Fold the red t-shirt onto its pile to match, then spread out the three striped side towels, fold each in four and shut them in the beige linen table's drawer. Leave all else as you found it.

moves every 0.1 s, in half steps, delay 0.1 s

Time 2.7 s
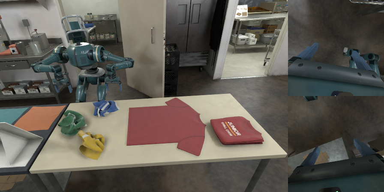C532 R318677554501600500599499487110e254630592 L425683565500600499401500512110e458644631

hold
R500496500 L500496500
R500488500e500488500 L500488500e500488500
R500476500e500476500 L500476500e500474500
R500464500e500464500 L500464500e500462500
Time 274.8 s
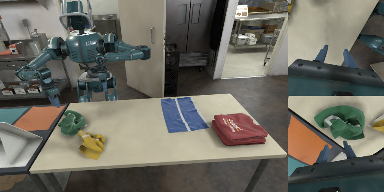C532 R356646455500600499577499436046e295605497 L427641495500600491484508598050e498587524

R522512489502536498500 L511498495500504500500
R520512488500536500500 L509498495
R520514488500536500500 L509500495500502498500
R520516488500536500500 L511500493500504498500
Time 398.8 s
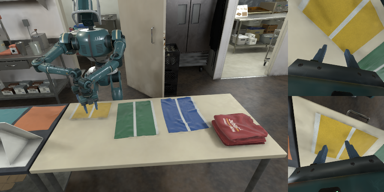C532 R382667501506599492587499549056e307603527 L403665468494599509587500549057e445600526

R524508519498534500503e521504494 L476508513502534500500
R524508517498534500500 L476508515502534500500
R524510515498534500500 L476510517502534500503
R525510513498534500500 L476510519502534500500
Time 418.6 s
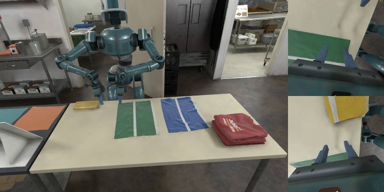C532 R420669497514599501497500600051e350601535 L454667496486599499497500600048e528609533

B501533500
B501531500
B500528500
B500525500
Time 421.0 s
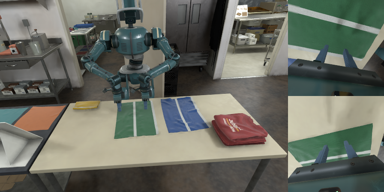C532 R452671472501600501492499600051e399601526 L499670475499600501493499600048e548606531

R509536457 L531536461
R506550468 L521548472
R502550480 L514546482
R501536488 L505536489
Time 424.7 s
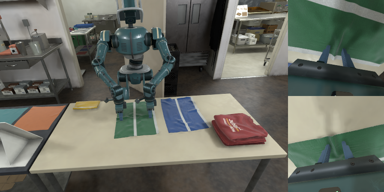C532 R453683466500600500492500600033e412607526 L503682469500600499492501600035e541610531

hold
hold
R498510500500500500497 L502510500502498500495
hold
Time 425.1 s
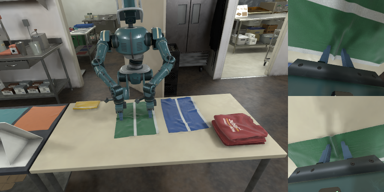C532 R453683466500600500492500600031e412607526 L503682469500600500492500600030e541610531

hold
hold
R498510498500500500495 L502510502500500500496
hold
R498510498500500500496 L502510500502500500496
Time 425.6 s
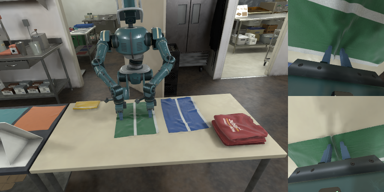C532 R453683466500600500492500600026e413607526 L503682469500600499492501600026e541610531

hold
R500508500500500500496 L502510500500500498496
R500510500
R498510500500500500495 L502510502502500500495
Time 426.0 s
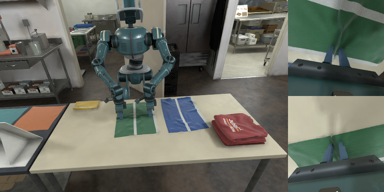C532 R453683466500600500492500600019e413607526 L503682469500600499492501600019e541610531

hold
R498510500500500500496 L502508500502500500495
L502510500
R498510500500500500494 L502510500500500500494
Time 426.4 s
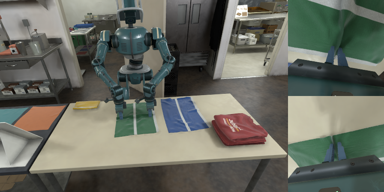C532 R453683466500600500492500600012e413607526 L503682469500600500492500600011e541610531

R498510500500500500494 L502510502500500500494
hold
hold
hold
R500510502500500500490
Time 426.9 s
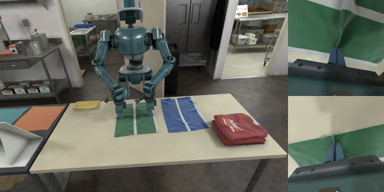C532 R453683466500600500492500600005e412607526 L503682469500600499492501600003e541610531

hold
hold
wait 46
R498496502 L502494500
R500480502 L502478502
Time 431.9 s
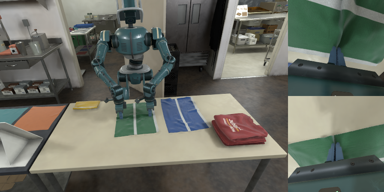C532 R453683466500600500492500600002e412607526 L503681469500600500492500600002e542610531

R499456506500502500500 L500454502
R501440512502504500500 L500440504500502498500
R498434518502504500500 L501436508502506498500
R499438526502506500500 L501438512502506500500
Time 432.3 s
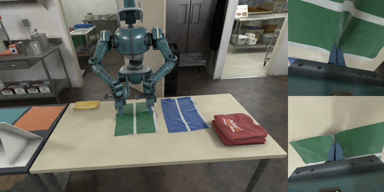C532 R453673468500600500494500600002e405602525 L503672470501600500493500600002e546606530

R499440530 L500440514500504500500
R500442534502504500500e464468500 L500440516500504500500
R500442534 L500442520
R498444536 L499444524e524472501
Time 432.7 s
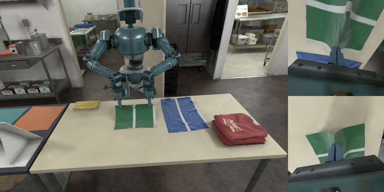C532 R453659475500600501497499600002e397596525 L503657474500600500497500600002e551601531

R498444538 L500444532
R499446540 L500446536
R501448542 L499448540
R499452544 L499450544
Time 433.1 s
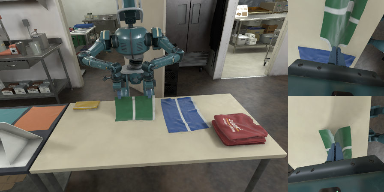C532 R452648482500600500497499600002e390591526 L503647480500600500497500600002e558596532

R499454546 L498454550
R498458550 L498460552
R498468554 L500466556
R499476558 L499474560
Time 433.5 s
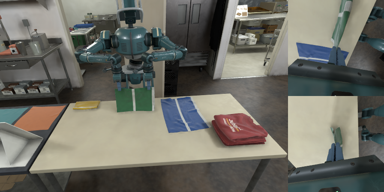C532 R452639493500600501497499600002e385588528 L503637491500600500497500600002e563593534

R499488562e477492509 L499486564
R498496566e475496511 L498496568
R498502568e479500510 L498502568
R498502568 L498502566e521498512
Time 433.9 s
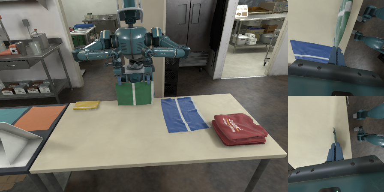C532 R452636508500600500497500600002e380587530 L502634507500600500497500600002e569594538

R498502568 L498502566e521498512
R498502566 L498500568e517502512
R498506568 L498504568
R498508566 L498506566
